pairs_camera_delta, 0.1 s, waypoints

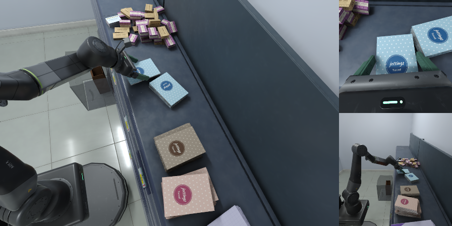R -131 -199 713, 54 2 84, 51 79 -34, 104. Camera 603, 11 -45 -89

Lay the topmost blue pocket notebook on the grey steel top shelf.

position x=+0 y=+1 z=+2 rotation rx=-0.1 ry=+0.3 rz=+0.4 grip=-3
